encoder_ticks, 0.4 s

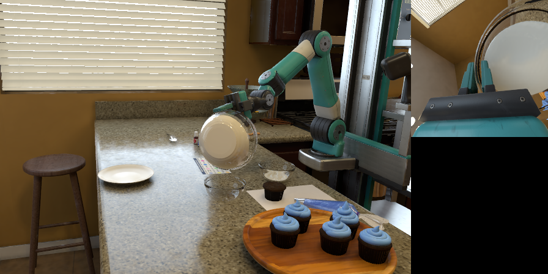R joints -13 14 121 -11 -36 98, 752 67 275, 92 38 -15, -23 21 -95, 11. Torso joints 678. Camera 1127 1115 473, -29 -93 -24, -96 29 3
1899,2204,3428,1920,1638,3165,11,678

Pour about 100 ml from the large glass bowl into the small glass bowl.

1922,2203,3456,1875,1582,3153,0,678
